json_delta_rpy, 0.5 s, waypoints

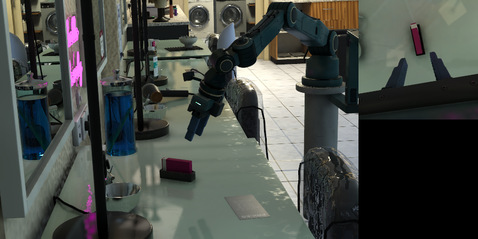R 471 449 883, 35 -20 -92, -50 -87 0, 47. Camera 555 2019 1309, -3 -97 -24, -100 4 -4

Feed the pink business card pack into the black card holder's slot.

{"done": true}
